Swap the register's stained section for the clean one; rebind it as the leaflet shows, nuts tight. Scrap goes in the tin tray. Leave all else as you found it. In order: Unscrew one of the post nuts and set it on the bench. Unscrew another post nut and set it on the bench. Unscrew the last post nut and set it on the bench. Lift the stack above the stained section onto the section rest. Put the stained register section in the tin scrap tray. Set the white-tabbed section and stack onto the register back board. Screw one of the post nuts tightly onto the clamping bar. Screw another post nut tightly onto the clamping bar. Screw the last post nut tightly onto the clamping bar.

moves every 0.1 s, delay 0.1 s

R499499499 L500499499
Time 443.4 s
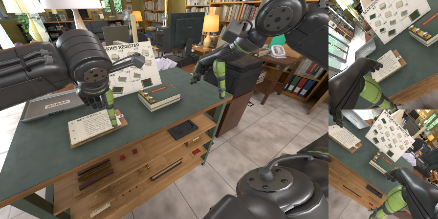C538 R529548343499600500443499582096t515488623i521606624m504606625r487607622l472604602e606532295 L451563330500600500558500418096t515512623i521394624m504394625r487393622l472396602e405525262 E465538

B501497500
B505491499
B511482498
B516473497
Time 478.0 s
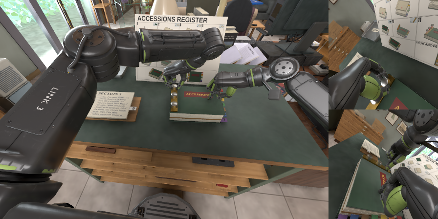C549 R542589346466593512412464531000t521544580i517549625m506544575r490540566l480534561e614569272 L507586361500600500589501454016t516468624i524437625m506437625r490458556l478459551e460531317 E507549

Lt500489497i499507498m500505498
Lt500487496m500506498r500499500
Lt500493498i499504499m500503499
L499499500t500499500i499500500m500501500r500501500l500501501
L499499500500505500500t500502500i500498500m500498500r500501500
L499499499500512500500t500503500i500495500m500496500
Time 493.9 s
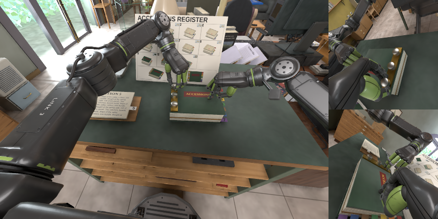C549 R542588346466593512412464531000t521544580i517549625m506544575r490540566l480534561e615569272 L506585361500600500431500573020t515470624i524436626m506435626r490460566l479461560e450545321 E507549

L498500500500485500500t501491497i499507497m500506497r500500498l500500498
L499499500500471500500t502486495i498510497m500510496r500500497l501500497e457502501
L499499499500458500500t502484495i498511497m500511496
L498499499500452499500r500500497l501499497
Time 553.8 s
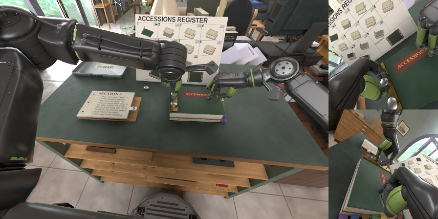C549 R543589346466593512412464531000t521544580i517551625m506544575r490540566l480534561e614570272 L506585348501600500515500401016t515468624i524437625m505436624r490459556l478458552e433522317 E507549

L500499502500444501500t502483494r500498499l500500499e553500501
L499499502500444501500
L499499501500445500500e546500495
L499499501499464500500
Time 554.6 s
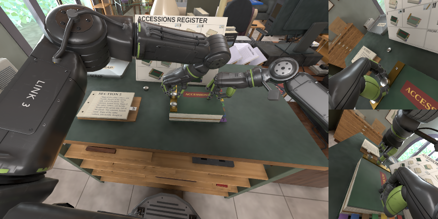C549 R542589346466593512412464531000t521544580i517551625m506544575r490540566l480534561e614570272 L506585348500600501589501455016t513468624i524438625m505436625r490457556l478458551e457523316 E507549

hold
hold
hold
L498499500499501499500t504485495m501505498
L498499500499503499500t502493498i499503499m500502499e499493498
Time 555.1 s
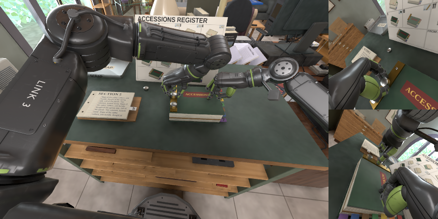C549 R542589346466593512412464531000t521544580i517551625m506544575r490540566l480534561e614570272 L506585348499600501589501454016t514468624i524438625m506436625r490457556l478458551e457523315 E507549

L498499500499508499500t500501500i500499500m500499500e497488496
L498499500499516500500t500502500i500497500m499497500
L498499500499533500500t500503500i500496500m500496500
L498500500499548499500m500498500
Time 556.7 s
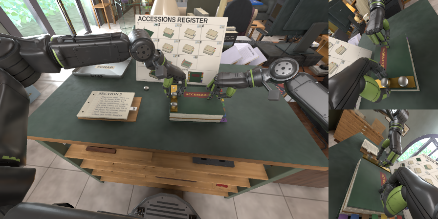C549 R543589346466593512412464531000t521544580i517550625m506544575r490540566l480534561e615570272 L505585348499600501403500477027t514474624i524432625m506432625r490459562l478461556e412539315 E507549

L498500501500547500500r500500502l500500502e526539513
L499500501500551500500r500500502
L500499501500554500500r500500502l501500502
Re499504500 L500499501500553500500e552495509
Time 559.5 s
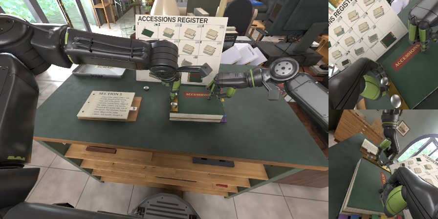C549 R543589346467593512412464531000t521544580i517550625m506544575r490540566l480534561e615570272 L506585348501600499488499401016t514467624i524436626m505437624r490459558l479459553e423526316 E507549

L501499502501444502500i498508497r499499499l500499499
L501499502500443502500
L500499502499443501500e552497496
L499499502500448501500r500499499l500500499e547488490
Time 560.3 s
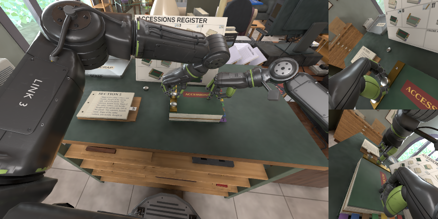C549 R542589346466593512412464531000t521544580i517551625m506544575r490540566l480534561e614570272 L506585348500600500589500454016t513467624i523435625m505436625r490457556l478458551e457522315 E507549

hold
L499499500500500500500
hold
L499499500
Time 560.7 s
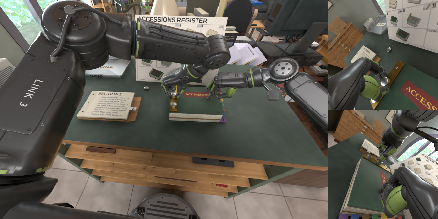C549 R542589346466593512412464531000t521544580i517551625m506544575r490540566l480534561e614570272 L506585348501600501589500454016t514467624i523435625m505436624r490457556l478458551e457522315 E507549

hold
L499500500500500500500
hold
hold
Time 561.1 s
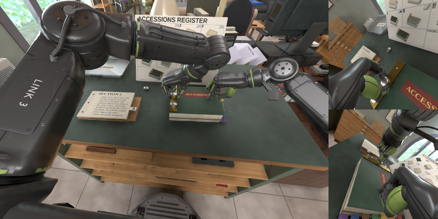C549 R542589346466593512412464531000t521544580i517551625m506544575r490540566l480534561e614570272 L506585348501600502589500454016t514466624i523435625m505436624r490457556l478458551e457522315 E507549

hold
L498498501t505483494m501504499
L498496502498502501500t502492498i500504499m500502499
L498496502498508501500t500501500i500499500m500499500
L498497502500516500500t500502500i500497500m499497500
L498498501500532500500t500503500i500495500m500496500
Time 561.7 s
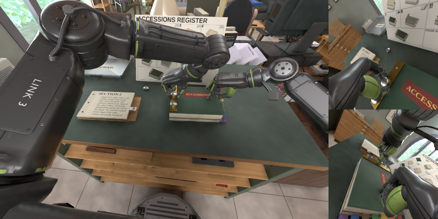C549 R542589346466593512412464531000t521544580i517551625m506544575r490540566l480534561e614570272 L506585348500600500585500447020t514469625i523434625m505435625r490457556l478458551e454521315 E507549

L498499500499548500500i500497500e463490500
L498499499499555500500t500500499i500501500m500501500
L498500498500556500500m500501500e450498498
L498500499500556500500
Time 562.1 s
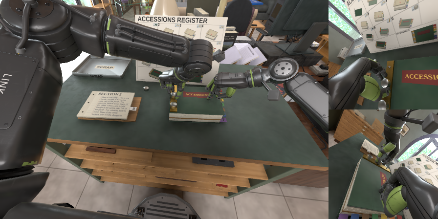C549 R542589346466593512412464531000t521544580i517551625m506544575r490540566l480534561e614570272 L506585348500600500531500405025t514472624i523432625m505433625r490457556l478458551e436518315 E507549

L498500499500556500500e448511496
L499500499499552499500
L499499499499549499500t500501500e464512494
L499500500500545499500t500503500r500500503l500501501
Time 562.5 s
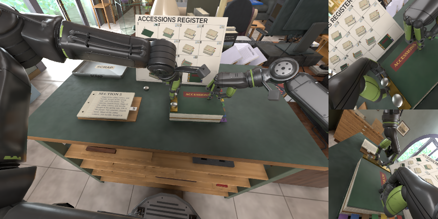C549 R543589346466593512412464531000t521544580i517550625m506544575r490540566l480534561e615570272 L506585348500600500453500412023t514471624i523433625m505433625r490457556l478458551e417523313 E507549

L499499501500541499500m501499500l501503503
L499500501499539499500r500500503
L500499501500539499500l501501502e494530506
L499499501500540500500i500499500r500500502l500500502e500542509
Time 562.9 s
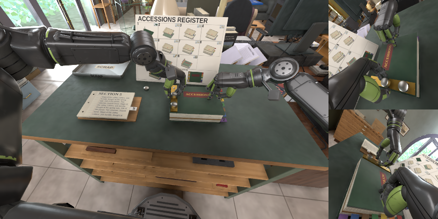C549 R543589346466593512412464531000t521544580i517550625m506544575r490540566l480534561e615570272 L505585348500600500411500455027t514474624i523433625m506433625r490457559l479461553e412533314 E507549

L499499501500541500500t501500500r500503504l500499504e512547512
L499501501500545500500e523540512
L499500501500550500500r500502503l500500503
L499500501500554500500r500500502
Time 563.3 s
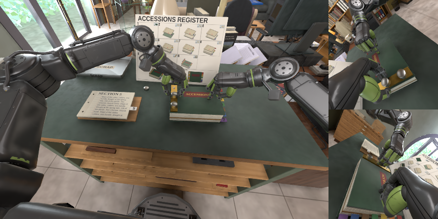C549 R543588346466593512412464531000t521544580i517550625m506544575r490540566l480534561e615570272 L505584348500600500402500518027t515474624i523432625m506432625r490460563l478460557e421548319 E507549

Re498502500 L500499501500555500500r500500502e553498510
L500500500500538500500l501500501
L500499500501515500500m500500501
L498500500501503500500
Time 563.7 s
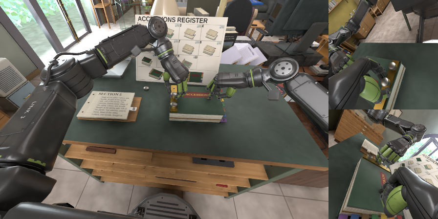C549 R542589346466593512412464530000t521544580i517551625m506544575r490540566l480534561e614571271 L505586348500600499432501573027t515474624i523432625m506432625r490460565l479461559e435549321 E507549

hold
hold
L500500500500499501500t500498500i500503500m500501499
Lt500497500i500504500
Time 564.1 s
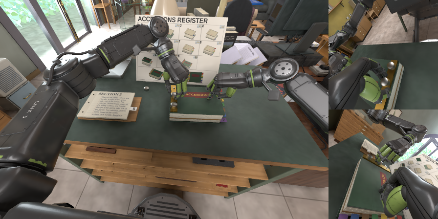C549 R543589346466593512412464531000t521544580i517550625m506544575r490540566l480534561e614571271 L505585349500600500432500573028t515474624i523432625m506431626r490460566l479461559e436549322 E507549

L499500500500499500500i500504500
L499499500500497500500t500497501i500499500
L499499500500492500500
L499499500500484500500t500497500e482498498
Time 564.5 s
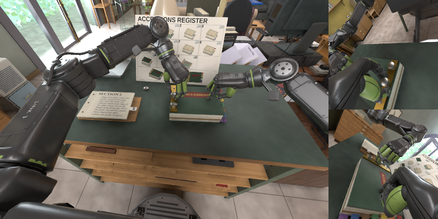C549 R542589346466593512412464531000t521544580i517551625m506544575r490540566l480534561e614571272 L505586349500600500430500572024t515471624i524434625m506432625r490460566l479461559e435549322 E507549

L499500499500468500500t500495500
L499499498501453500500t500495500
L499500497500449499500t500500499e455490488
L501499498500452499500t501494498i500504499m500503499e466480488
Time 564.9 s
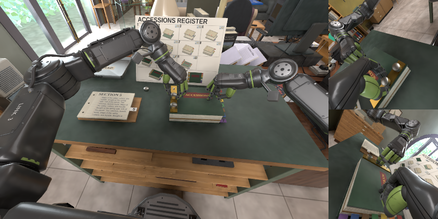C549 R543590346466593512412464531000t521544580i517550625m506544575r490540566l480534561e614571271 L505586348499600501403499525021t515468625i524432625m506432625r490460566l479461559e418547318 E507549

L501500498500455499500t502487495i499507498m500506498r500500497l500500498
L501499499500457499500t502482494i499509498m500508497e485475491
L501499498500459499500r500500497l501500497
L502498499500460500500r500500497e504472496
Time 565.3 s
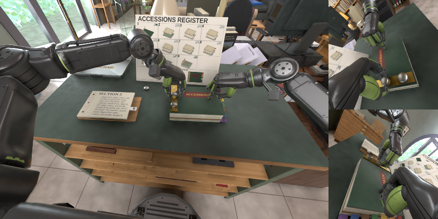C549 R543589346466593512412464531000t521544580i517550625m506544575r490540566l480534561e615571272 L505585348500600500408500460016t514466623i524434625m506435624r490460563l479461557e411536314 E507549

L502499499500460500500t504484495i499508498l501499498
L502499499500459500500r500500497l500500498e518477501
L502499500500454501500l500500498
L502499501500449501500r500499497l500500498
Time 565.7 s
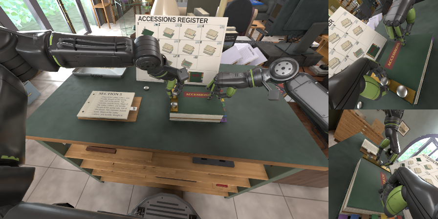C549 R543589346467593512412464531000t521544580i517550625m506544575r490540566l480534561e615571272 L505585348501600500447500415016t514466624i524434625m506436624r490460560l479460554e419526315 E507549

L502499501501445501500e548486507
L501499502501443501500
L501499502500443501500r500499498l500499499e555494503
L501499502500443501500
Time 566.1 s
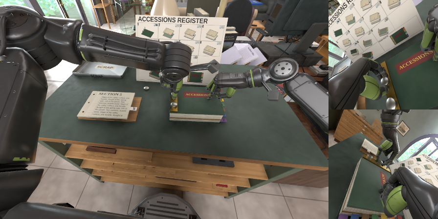C549 R543589346467593512412464531000t521544580i517551625m506544575r490540566l480534561e614571272 L506586348501600500525500403016t514466624i524435625m506436624r490459558l479460553e439523317 E507549

L500499503500443501500e551504499
L500499502500447501500t505483494m499504499r499499499l500499499e547500495
L499498502500464501500e532496494
L499496502500486501500
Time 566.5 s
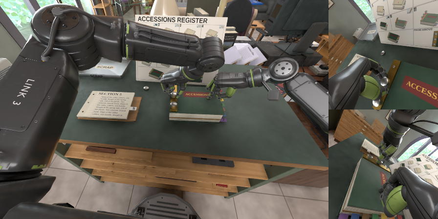C549 R542589346466593512412464531000t521544580i517551626m506544575r490540566l480534561e614571272 L506585348501600501586500449016t513466624i524435625m506436624r490458556l478459551e456522316 E507549

hold
L498498501
Lt503491497m501502499r500499500
hold
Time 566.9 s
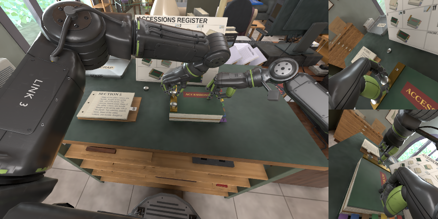C549 R542589346466593512412464531000t521544580i517550625m506544575r490540566l480534561e614571272 L506585348500600501589500455016t515465623i524433626m505436624r490458556l478458551e457522315 E507549

hold
hold
L495493502500507500500e493491498
L489487506500516500500
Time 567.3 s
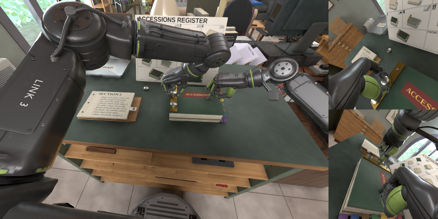C549 R542589346466593512412464531000t521544580i517551625m506544575r490540566l480534561e614571272 L506585348500600500588500453016t516465623i524433625m506436624r490457556l478458551e456521315 E507549

L483490511500527500500
L478498514499535500500t501490497
L476502517499539500500t501488497i498510497m500504499e449497499
L478505518500540499500t502487496i498511497e447501497
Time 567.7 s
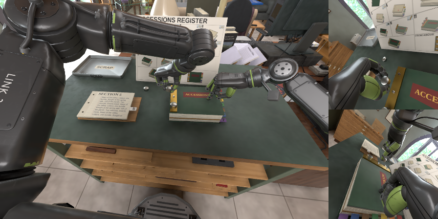C549 R542589346466593512412464531000t521544580i517551625m506544575r490540566l480534561e614571272 L498582354500600500560500420016t516465623i524433625m506436624r490457556l478458551e438517315 E507549

L481509520500540499500t502486495m500505498e449510497
L482513523500540500500e452516496
L484518526500540500500e457522496
L486521529500540499500e464525497
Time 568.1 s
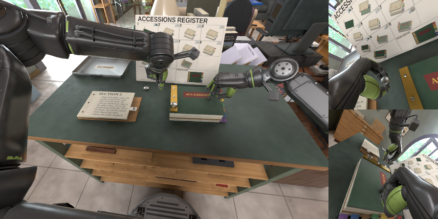C549 R543589346466593512412464531000t521544580i517550625m506544575r490540566l480534561e614571272 L490586363499600500504500400016t515465624i524433625m506436624r490457556l478458551e418523313 E507549

L487522529500538499500e472526498
L487521527500535499500e480526499
L490519520501527499500e487523500
L494518513501518499500e495518502
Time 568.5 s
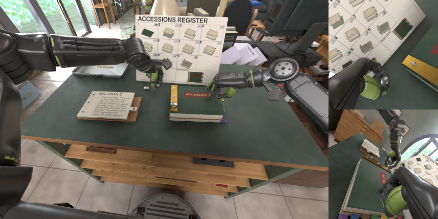C549 R543589346466593512412464531000t521544580i517550625m506544575r490540566l480534561e614570272 L485596375499600500452499412016t515465623i524433625m506436624r490457556l478458551e409534313 E507549

L498516506500510499500
L500514502500505499500
L500507500t502488496m500503499
L500502500t502492498i498508498m500502500
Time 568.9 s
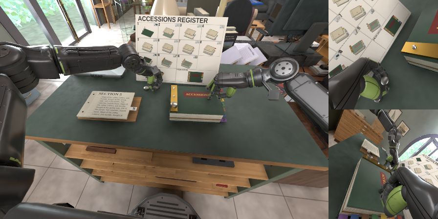C549 R543589346466593512412464531000t521544580i517550625m506544575r490540566l480534561e614571271 L484602377500600500440500420016t515465624i524434625m506436624r490457556l478458551e409538314 E507549

hold
Lt502490497m500502499
Lt501491498
Lt501496499i500503499m500501499
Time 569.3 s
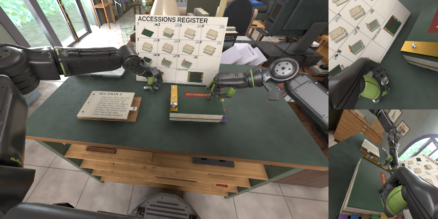C549 R543589346466593512412464531000t521544580i517550625m506544575r490540566l480534561e614571272 L484602377501600501440501420016t515466624i524433625m506436624r490457556l478458551e409538314 E507549

Lt500501500i500499500m500499500
Lt500503500i500497500m500497500
Lt500505500i500496500m500495500
Lt500510500i500494500m500493501r500502503l500501501
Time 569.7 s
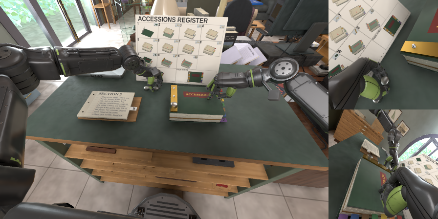C549 R543589346466593512412464531000t521544580i517550625m506544575r490540566l480534561e614571272 L484602377500600501440501420020t515467624i524431625m506434624r490457556l478458551e409538314 E507549

Lt500512501i500494500m500496501r500503504l501502505
Lt500512501i500495500m500499501r500500505l500501504
Lt500509500i500497500r500501504l500501503
L499501499t500507500i500502500r500500502l500500502
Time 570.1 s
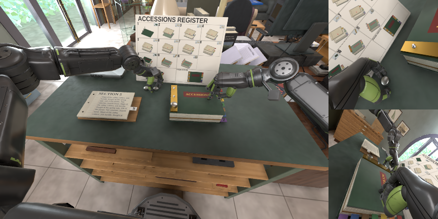C549 R543589346466593512412464531000t521544580i517550625m506544575r490540566l480534561e614571272 L484602377501600501440501420034t515476624i524425625m506429625r490459560l478460555e409538314 E507549

L499500499t500497500i500502500m500502500r500501504l501501504
L499493499500501501500t501485498i499505499m500505498r500500502l501500502
L500483498t501478496i499507499m500508497r500499498l501499498
L504474488500509500500t501482496i499507499m500507498r500500497l501499497
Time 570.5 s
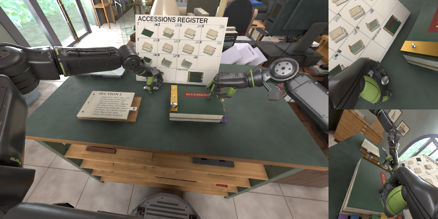C549 R543589346466593512412464531000t521544580i517550625m506544575r490540566l480534561e614570272 L484601377500600501439500421027t516472623i523428625m506432624r490460564l479461558e408537313 E507549

L507470475499519500500t499509502i501500501m500495502r500500502l500500502
L508469466500526500500i501497501r500501503l500500502
L510470461500530500500r500501503l500500502e489495493
L511471459500533500500r500500502l500500501e492498495
